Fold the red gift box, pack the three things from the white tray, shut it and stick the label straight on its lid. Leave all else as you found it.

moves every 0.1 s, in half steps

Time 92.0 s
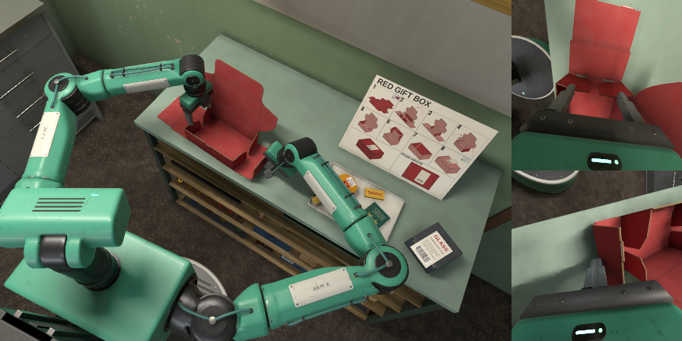C563 R527757386464589528429455554000e587705287 L468748428501600501560499580082e377707414

R479462516
R477466516
R485480511
R494492506
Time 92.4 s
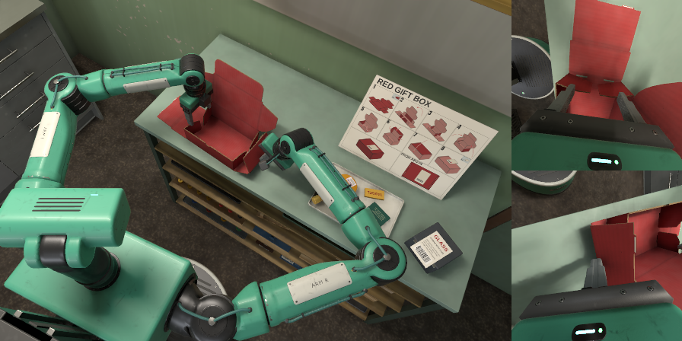C563 R523751388464589527429455554000e585702291 L468748428501600501560499580082e377707414

hold
hold
R487488509500500500525
R477480518500500500540
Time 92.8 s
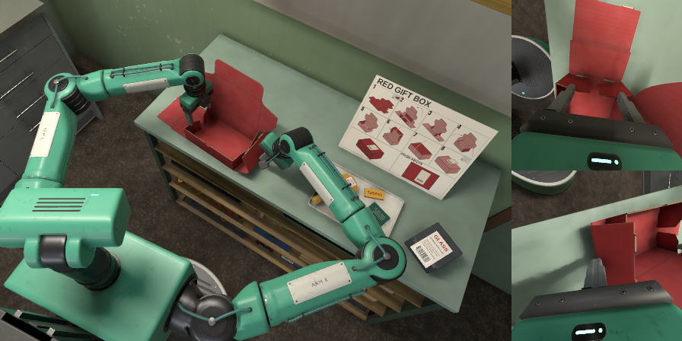C563 R522750389464589527429455554001e585702292 L468748428501600501560499580082e377707414

R468484524500500500540
R468496524500500500540
R464502527500500500523e485494539
R462502527e483492541
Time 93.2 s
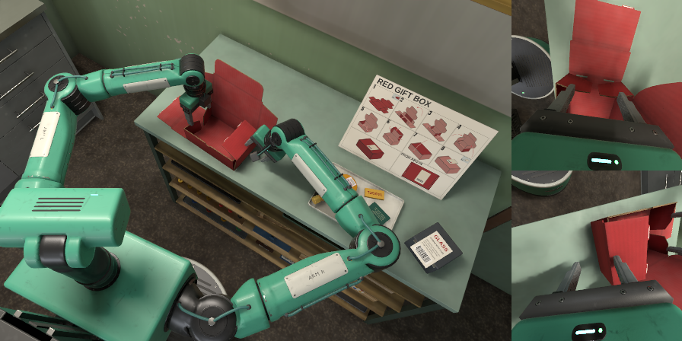C563 R517748393464589527429454554064e582700300 L468748428501600501560499580082e377707414

R475502518
hold
hold
R498502500
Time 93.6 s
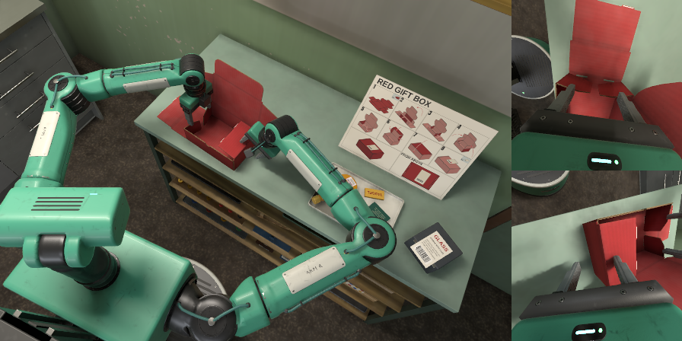C563 R512748397464589527429454554064e581700303 L468748428501600501560499580082e377707414

hold
R494502504500500496492
R485500513499500490500
R476498522495500486485 L496520498498500502496
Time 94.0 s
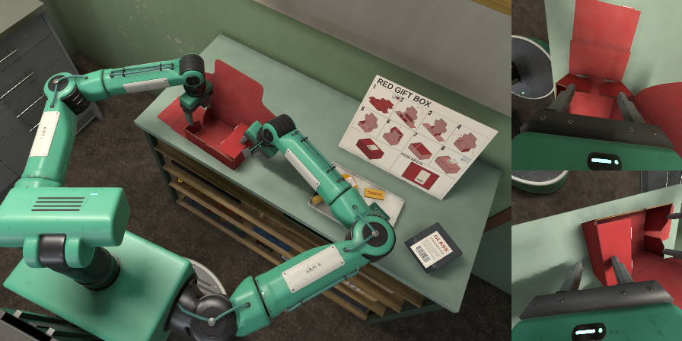C563 R511748398466590528428456554056e580699305 L468748428501600501560499580082e377707414

R472496526495500484500
R478498524498500480500 L496520498498500502495
R490506519500502476500 L496520498
R503514516502502472500 L496520498
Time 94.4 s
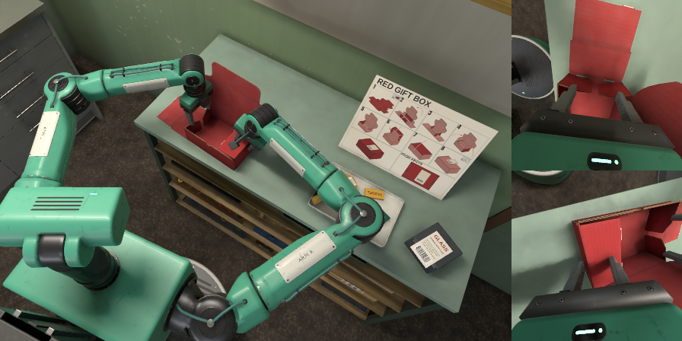C563 R507748402477594525423467555048e573694314 L468749428501600501560499580076e377707414

R509518515504504470500
R509520515506504468500e474472528 L496522496
R509520515509504467500
R509520515510504469500 L496522498500500502497
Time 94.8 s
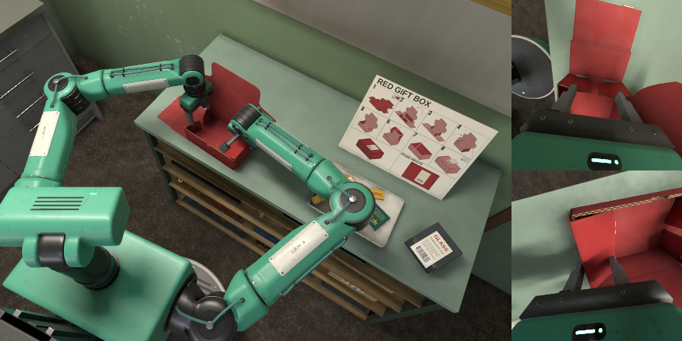C563 R509752406503595530419485556048e568688320 L468749428501600501560499580076e377707414

R511524515512506469500
R513528513512506471497
R511528513512506473500
R511524511512506477495
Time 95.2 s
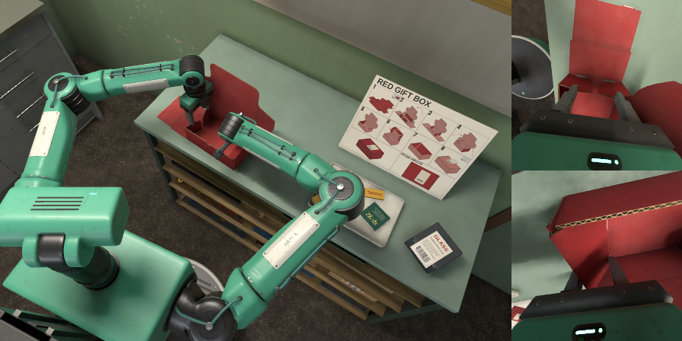C563 R511757408522590537419496558045e562686326 L468749428501600501560499580072e377707414

R508514503
R506506496502500496484
R511498493
R509498493500500500490 L498520496
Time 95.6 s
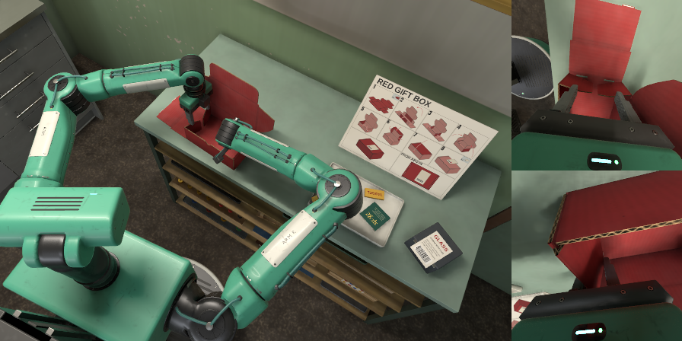C563 R513760409530586541420500560026e562686327 L468749428500600501560499580072e377707414

R511496491500502500490
R509496493500502500491
R509496493498500500491e502492494 L498520496498500502500
R506496494
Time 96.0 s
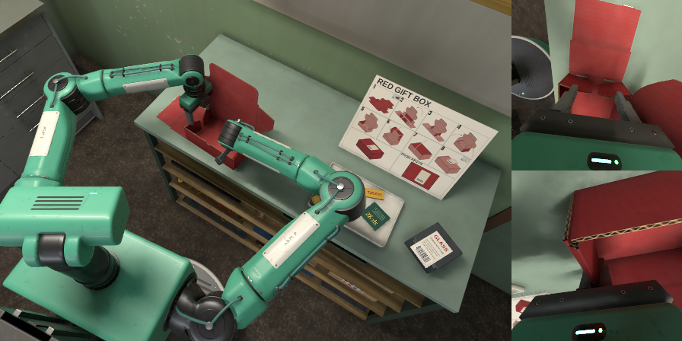C563 R515760407529587541420499560009e563685325 L468749428500600501560499580072e377707414

hold
hold
R504496498500502500497
hold
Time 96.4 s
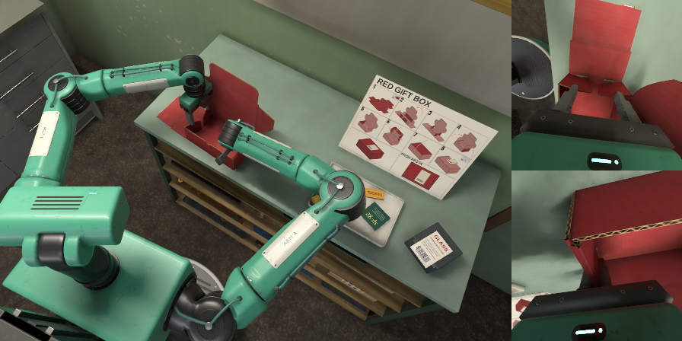C563 R515759407530587540420500560008e563685325 L468749428501600501560499580072e377707414

R504496498
R504498498
R504504498
R504512498
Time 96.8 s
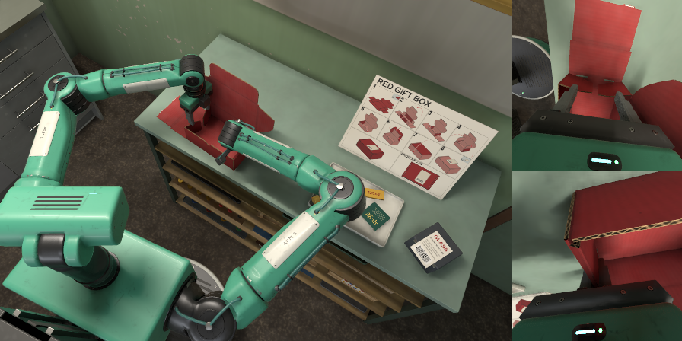C563 R515760407530587540420500560008e563685325 L468749428501600501560499580072e377707414

R504520498
R502528500500500500500
R502536500
R502544500
